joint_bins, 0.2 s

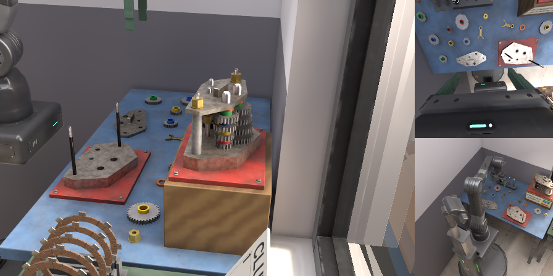R joints -14 10 90 0 80 14, 438 26 329, 0 0 -100, 0 -100 0, 110. Torso joints 472. Base. Camera 748 -1104 566, -10 90 -44, 99 12 3

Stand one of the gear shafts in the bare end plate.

129 134 124 128 126 133 162 128 128 128 128
